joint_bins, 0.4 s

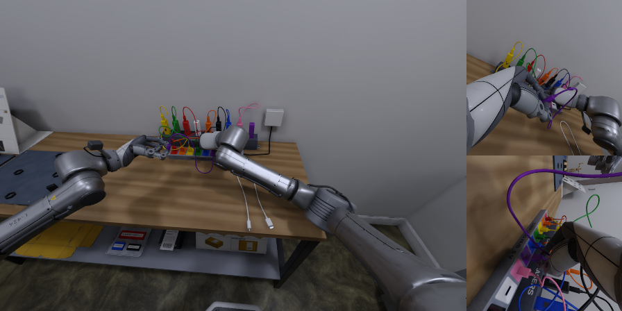R joints 53 12 -53 91 23 -55 -29, 720 143 73, 74 0 -67, 1 100 0, 3, tips 16 37 134, 17 64 136, 7 49 68, -11 46 60. L joints 1 65 -10 134 53 -28 91, 555 257 179, 21 -91 -34, -97 -23 0, 0, tips 18 -40 122, 19 -62 123, 7 -49 68, -11 -47 60. Torso joints 648. Base. Head 4 42. Camera 138 9 553, 74 5 -67, 7 -100 0

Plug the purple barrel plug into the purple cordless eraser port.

124 128 127 127 122 134 128 0 128 128 128 128 128 128 128 128 128 128 128 128 128 128 128 128 128 128 128 0 128 128 128 128 128 128 128 128 128 128 128 128 128 128 128 128 128 128
